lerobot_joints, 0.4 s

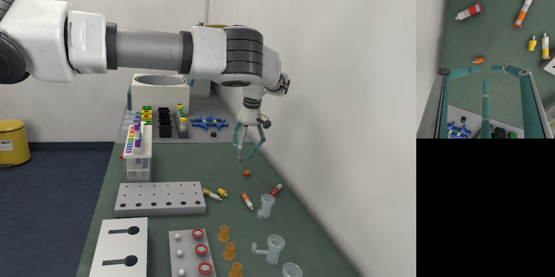R joints 29 91 -50 58 -75 66 60, 385 -763 87, 10 -2 -99, 9 100 -1, 32, tips 0 -22 199, 19 11 199, -20 11 199. Torso joints 401. Base. Camera -460 -444 541, 89 -19 -40, -18 -98 8
{"j1.pos": 28.9, "j2.pos": 90.8, "j3.pos": -49.8, "j4.pos": 58.2, "j5.pos": -75.1, "j6.pos": 66.1, "j7.pos": 59.8, "grip.pos": 18, "thumb_x.pos": 0.0, "thumb_y.pos": -22.1, "thumb_z.pos": 199.0, "index_x.pos": 19.4, "index_y.pos": 11.4, "index_z.pos": 199.3, "middle_x.pos": -19.6, "middle_y.pos": 11.4, "middle_z.pos": 199.1, "t1.pos": 401.1, "forward.pos": 0.0, "left.pos": 0.0, "turn_left.pos": 0.0}

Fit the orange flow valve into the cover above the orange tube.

{"j1.pos": 27.5, "j2.pos": 87.9, "j3.pos": -50.7, "j4.pos": 56.4, "j5.pos": -80.4, "j6.pos": 60.2, "j7.pos": 74.6, "grip.pos": 18, "thumb_x.pos": 0.0, "thumb_y.pos": -21.4, "thumb_z.pos": 199.0, "index_x.pos": 19.1, "index_y.pos": 11.3, "index_z.pos": 199.4, "middle_x.pos": -19.6, "middle_y.pos": 11.4, "middle_z.pos": 199.7, "t1.pos": 401.1, "forward.pos": -0.1, "left.pos": -0.2, "turn_left.pos": 0.0}
